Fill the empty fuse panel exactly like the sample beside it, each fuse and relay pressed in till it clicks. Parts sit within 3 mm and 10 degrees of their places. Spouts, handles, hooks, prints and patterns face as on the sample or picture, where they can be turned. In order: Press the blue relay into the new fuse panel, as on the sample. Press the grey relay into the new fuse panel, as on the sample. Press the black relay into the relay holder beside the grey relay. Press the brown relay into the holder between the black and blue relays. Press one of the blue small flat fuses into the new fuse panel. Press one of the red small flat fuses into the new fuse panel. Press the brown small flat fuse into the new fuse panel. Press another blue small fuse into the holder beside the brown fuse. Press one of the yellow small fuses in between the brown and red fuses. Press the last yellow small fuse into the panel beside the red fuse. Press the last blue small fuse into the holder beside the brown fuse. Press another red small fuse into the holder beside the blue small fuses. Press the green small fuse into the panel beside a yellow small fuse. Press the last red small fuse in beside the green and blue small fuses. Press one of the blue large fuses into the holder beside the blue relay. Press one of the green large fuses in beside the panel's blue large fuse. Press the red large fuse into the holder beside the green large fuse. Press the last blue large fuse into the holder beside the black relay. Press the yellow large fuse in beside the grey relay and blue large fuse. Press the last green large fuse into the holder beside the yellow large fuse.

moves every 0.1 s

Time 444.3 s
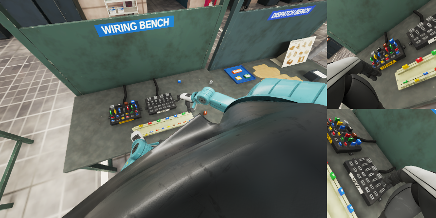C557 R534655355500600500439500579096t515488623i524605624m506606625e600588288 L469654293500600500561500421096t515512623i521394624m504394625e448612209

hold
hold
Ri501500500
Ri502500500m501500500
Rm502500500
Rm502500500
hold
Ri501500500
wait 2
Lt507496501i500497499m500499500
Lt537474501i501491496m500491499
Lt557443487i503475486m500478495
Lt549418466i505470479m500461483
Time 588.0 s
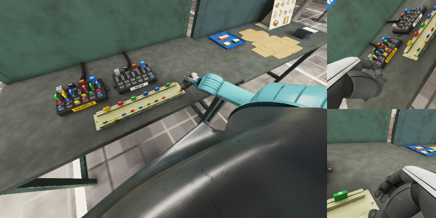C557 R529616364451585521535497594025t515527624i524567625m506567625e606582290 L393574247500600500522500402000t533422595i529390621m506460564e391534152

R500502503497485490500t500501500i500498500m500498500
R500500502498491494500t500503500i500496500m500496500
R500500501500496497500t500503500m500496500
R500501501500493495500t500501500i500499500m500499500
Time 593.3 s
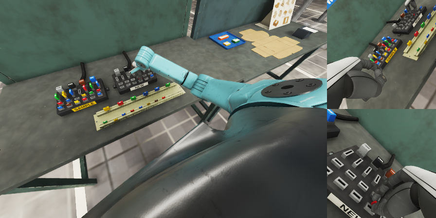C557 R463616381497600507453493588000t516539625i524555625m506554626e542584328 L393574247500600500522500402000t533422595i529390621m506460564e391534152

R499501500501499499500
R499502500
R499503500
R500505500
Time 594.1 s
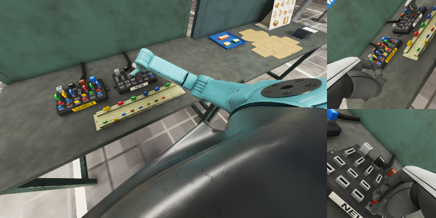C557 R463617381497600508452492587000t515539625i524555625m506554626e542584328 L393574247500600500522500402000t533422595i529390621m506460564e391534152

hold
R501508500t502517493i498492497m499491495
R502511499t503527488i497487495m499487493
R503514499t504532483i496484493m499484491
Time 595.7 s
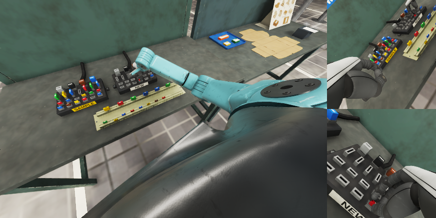C557 R464615380498600508452492587004t515538624i527557625m506557625e544584328 L393574247500600500522500402000t533422595i529390621m506460564e391534152

R521488473i498505500e526502499
R528497464499500500500e534507493
R532504459i498501501m501501500
R533510457t500499500
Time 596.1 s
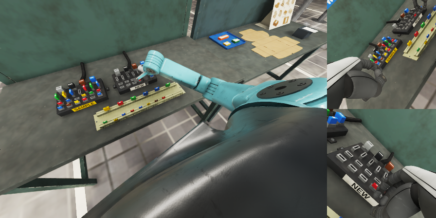C557 R475613366497600507452492587014t515533624i525562625m506561625e557587325 L393574247500600500522500402000t533422595i529390621m506460564e391534152

R533513458499500500500i499500500
R531514461i499500500
R527513465499501500500
R520510474
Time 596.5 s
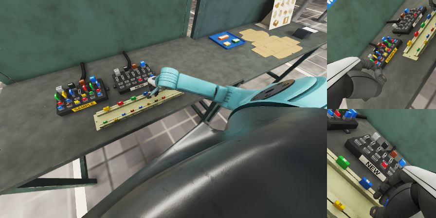C557 R488618350497600507452492588014t515533624i524562625m506561625e573589318 L393574247500600500522500402000t533422595i529390621m506460564e391534152

R513507484
R506504492
hold
hold
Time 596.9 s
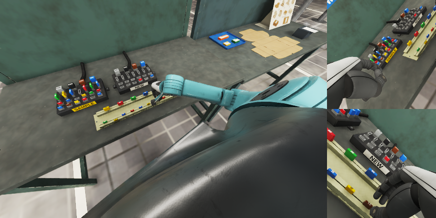C557 R492620345497600506453493588014t515533624i524562625m506561625e577589316 L393574247500600500522500402000t533422595i529390621m506460564e391534152

hold
R497503499
R494505497499500500500
R494507497
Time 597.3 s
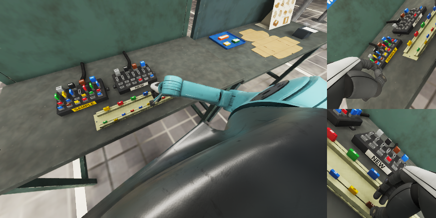C557 R490622344497600506453494588014t515533624i524562625m506561625e576590315 L393574247500600500522500402000t533422595i529390621m506460564e391534152

R497509498t500502500i500497500m500498500
R499508499t500504500i500495500m500496500
R499505500i500495500m500496500
Rt500503500i500495500m500495500e501498502
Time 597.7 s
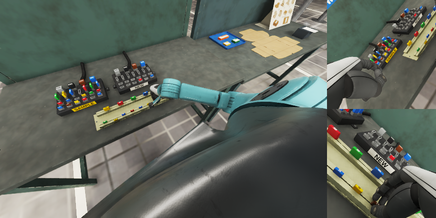C557 R489624344497600505453494588006t515536624i524557626m506557625e575591314 L393574247500600500522500402000t533422595i529390621m506460564e391534152

Rt500503500i500495500m500495500
R501500500t500503500i500494500m500495500
Rt500499500i500498500m500499500
Rt500505498i499497498m500499498
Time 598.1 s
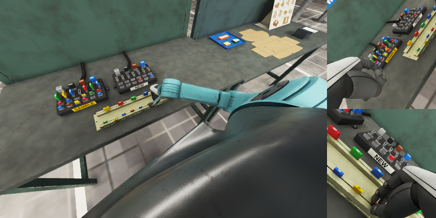C557 R490624344497600506453493588003t515536625i524553626m507554626e575591315 L393574247500600500522500402000t533422595i529390621m506460564e391534152

R500500500t501510496i498496497m499497497
R499493501t501514495i498495497m499495497
R495485503t501512496i499494498
R484482510
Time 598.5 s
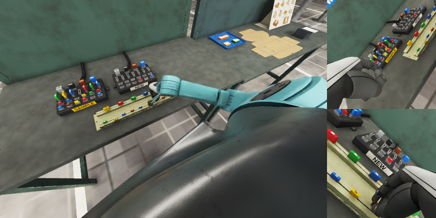C557 R488620345497600506453494588001t515538623i524554625m506554624e574591316 L393574247500600500522500402000t533422595i529390621m506460564e391534152

R471482518
R462485524
R457487527
R456490528501500500500
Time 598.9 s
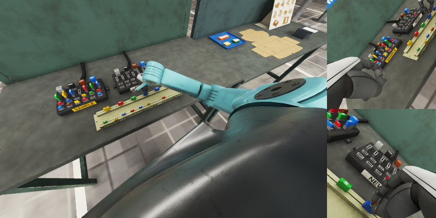C557 R471614356497600505453494588001t515538623i524553625m506554624e556591322 L393574247500600500522500402000t533422595i529390621m506460564e391534152

R456492529
R456494529501500501500
R456496528e458485508
R462501524
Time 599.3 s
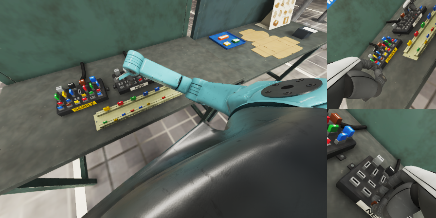C557 R453612368497600506453494588001t515538623i524553625m506554624e536586326 L393574247500600500522500402000t533422595i529390621m506460564e391534152

R469505520
R481509512
R492511505
R499508502
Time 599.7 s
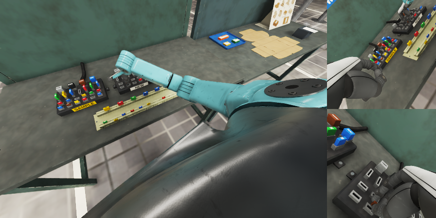C557 R446616372497600506453493588001t515538623i524553625m506554624e527583325 L393574247500600500522500402000t533422595i529390621m506460564e391534152

hold
hold
R500501500
hold
R499501499
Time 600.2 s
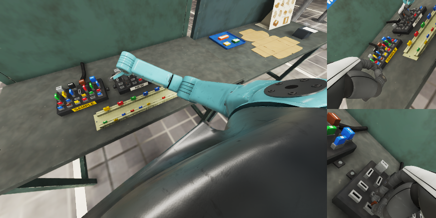C557 R446616372497600506453493588001t515538623i524553625m506554624e528583325 L393574247500600500522500402000t533422595i529390621m506460564e391534152

R499501499
R499503500
R499504500i498493497m500495498
R500505500
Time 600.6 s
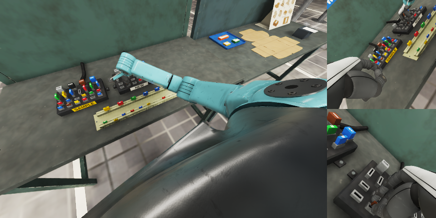C557 R445617372497600506453493588001t515538623i524553625m506554624e527584325 L393574247500600500522500402000t533422595i529390621m506460564e391534152

R501505500
R501504500
hold
hold
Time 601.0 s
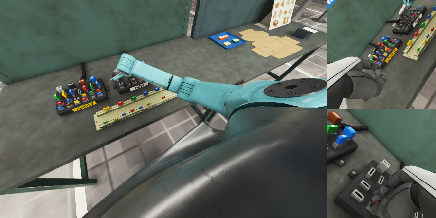C557 R445618372496600507453492588001t515538623i524553625m506554625e527584325 L393574247500600500522500402000t533422595i529390621m506460564e391534152

R501504500t503519493i497490496m499491496
R502505500t505529486i496485493m499486493
R502508500t505530486
R502512500i496484493
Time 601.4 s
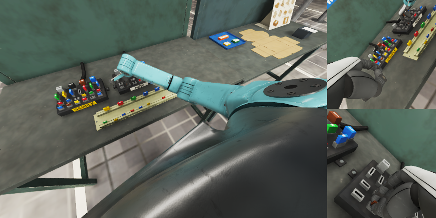C557 R445618372496600507453492588000t516539623i525552625m509554624e528584325 L393574247500600500522500402000t533422595i529390621m506460564e391534152

R502515499
R502518499m496486493
R502515499
Rt503528486i493490495
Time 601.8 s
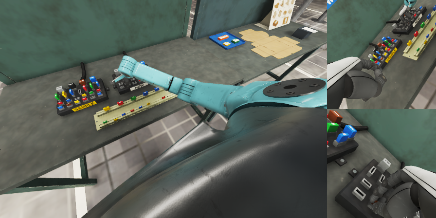C557 R445619372495600508453491588000t516540623i527549624m509554624e528585325 L393574248500600500522500402000t533422595i529390621m506460564e391535153

hold
R503515500499500498500
R503514500t503522490i495489495m497489495
R503509500t501508497i499495498m499497499
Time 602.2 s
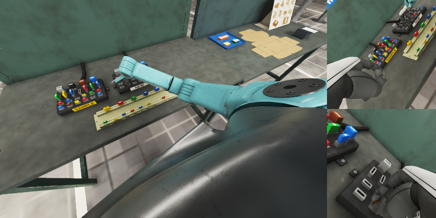C557 R445619372495600508452491587000t515540623i525554626m508554624e528585324 L393574248500600500522500402000t533422595i529390621m506460564e391535152

R503504500t500499500i501498499m500501500
R503502500i501498499m501501500
R503499500t500498500i500499499m501501500
R502493500t500498500i500500499m501502500
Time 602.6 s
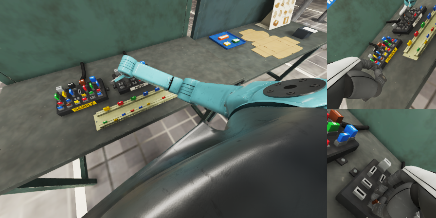C557 R446619371496600507452492588003t515538623i527556626m509557625e528585324 L393574247500600500522500402000t533422595i529390621m506460564e391534152

R502487498t500494500i500504499m500505500
R502484487t500495501i498505499m499505500
R502489474i498505500m498504501
R502496462i497503501m498501501
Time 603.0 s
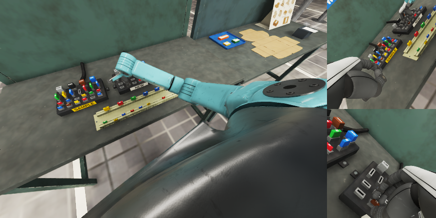C557 R446614366496600507452492588014t515533624i526561625m508562625e529586324 L393574247500600500522500402000t533422595i529390621m506460564e391534152

R502500454e506512491
R503502450i499499500m499499500
R503505450
R503507451t500499500
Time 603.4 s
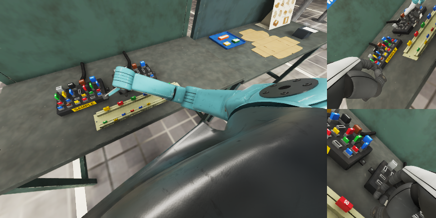C557 R448615345496600507452492588014t515533624i524562625m507562626e531592319 L393574247500600500522500402000t533422595i529390621m506460564e391534152

R503508452
R503509456
R502509463
R501509474499500499500
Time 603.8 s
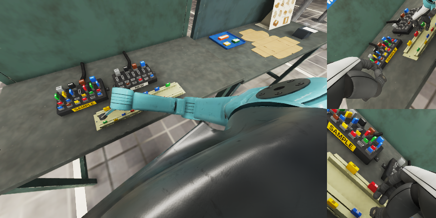C557 R449618327496600507453492588015t515532624i524561625m507561626e531598311 L393574247500600500522500402000t533422595i529390621m506460564e391534152

R500508484
R501505493
Re501499502
hold
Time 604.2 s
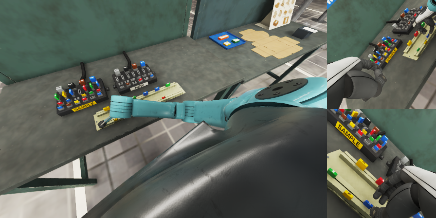C557 R450620322497600506453493588015t515532624i524561625m507561626e531599309 L393574247500600500522500402000t533422595i529390621m506460564e391534152

hold
R496503500
R494505499
R495507498
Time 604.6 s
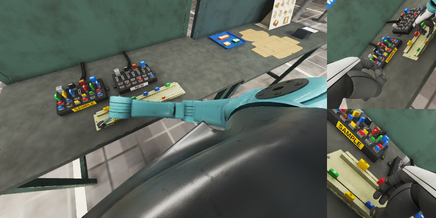C557 R448621322497600506453493588015t515532624i524561625m507561626e530599309 L393574247500600500522500402000t533422595i529390621m506460564e391534152

R497508498499499501500t500502500i500497500m500497500
R498508499t500504500i500495500m500494500
R500505500500500500500t500504500i500495500
R500502500t500504500i500495500m500494500
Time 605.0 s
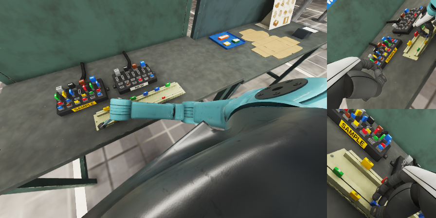C557 R447624322496600505452494587009t515534624i524558626m507557626e531599308 L393574247500600500522500402000t533422595i529390621m506460564e391534152

Rt500504500i500495500m500494500
Rt500504500i499494500
Rt501503499i499498499m499498499
Rt501508497i498497498m499497497
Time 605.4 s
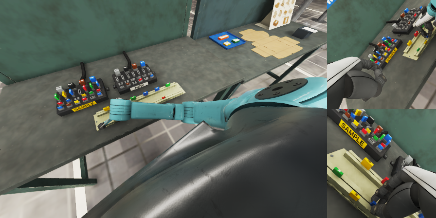C557 R447624322496600506452493588003t515536625i524553626m507553626e531599308 L393574247500600500522500402000t533422595i529390621m506460564e391534152

R500500500t502513495i498496497m499495496
R500493501
R499486504t501512496i499493498m500493497
R496483516
